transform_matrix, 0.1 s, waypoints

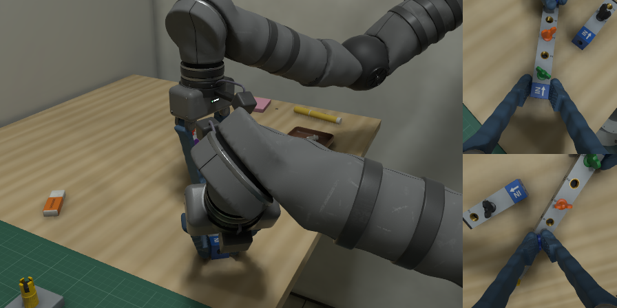R 630 -116 843, 0 0 -100, 75 66 0, 4. L 624 24 820, 2 -58 -81, -100 -4 0, 24. Camera 686 507 1207, -14 -88 -46, -99 15 1
right matrix: -0.662 0.750 -0.001 0.630 0.750 0.662 -0.003 -0.116 -0.002 -0.002 -1.000 0.843; gripper: 0.004
left matrix: 0.030 -0.999 0.022 0.624 -0.811 -0.037 -0.584 0.024 0.585 0.000 -0.811 0.820; gripper: 0.024

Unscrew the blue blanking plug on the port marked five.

right matrix: -0.980 0.200 0.002 0.630 0.200 0.980 -0.003 -0.117 -0.002 -0.002 -1.000 0.845; gripper: 0.000
left matrix: 0.032 -0.999 0.024 0.624 -0.810 -0.040 -0.585 0.024 0.585 -0.001 -0.811 0.820; gripper: 0.000
